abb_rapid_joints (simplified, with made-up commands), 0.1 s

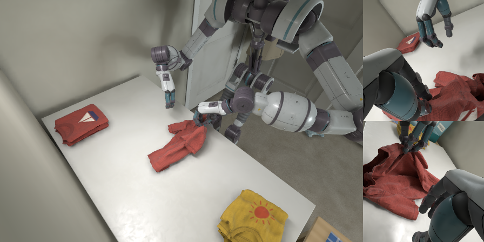R joints 31 26 -14 125 55 -87 -23, 549 -104 124, 4 8 -100, 48 87 9, 38, tips 21 29 153, 30 87 155, 6 88 154. L joints 57 64 -56 130 61 -47 6, 531 131 142, 8 -12 -99, -57 81 -14, 0, tips 22 -46 154, 31 -64 155, 6 -60 154. Torso joints 508. Base. Camera 1062 527 841, -48 -49 -73, -75 66 5
T_ROB_R: MoveAbsJ [31.2,26.3,-14.2,124.8,54.5,-87.3,-23.3], v10, fine, tool0;
T_ROB_R: g_MoveTo 38.3;
T_ROB_R: Set_thumb [21.2,28.8,152.8];
T_ROB_R: Set_index [29.7,87.2,155.0];
T_ROB_R: Set_middle [5.7,87.6,154.2];
T_ROB_L: MoveAbsJ [57.4,63.5,-56.2,130.1,60.8,-47.4,6.1], v10, fine, tool0;
T_ROB_L: g_MoveTo 0.0;
T_ROB_L: Set_thumb [21.6,-46.4,153.6];
T_ROB_L: Set_index [30.9,-63.6,155.2];
T_ROB_L: Set_middle [6.4,-60.4,153.7];
Set_torso [508.4];
Set_base [0.0,0.0,0.0];

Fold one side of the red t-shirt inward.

T_ROB_R: MoveAbsJ [31.2,26.3,-14.2,124.8,54.4,-87.4,-23.2], v10, fine, tool0;
T_ROB_R: g_MoveTo 38.7;
T_ROB_R: Set_thumb [21.4,28.6,152.8];
T_ROB_R: Set_index [29.7,87.4,154.5];
T_ROB_R: Set_middle [5.7,88.0,154.2];
T_ROB_L: MoveAbsJ [53.6,67.6,-54.1,132.7,55.4,-45.2,13.7], v200, fine, tool0;
T_ROB_L: Set_thumb [24.3,-74.3,142.9];
T_ROB_L: Set_index [28.5,-43.1,146.2];
T_ROB_L: Set_middle [6.8,-53.8,150.4];
Set_base [-0.1,0.1,0.0];
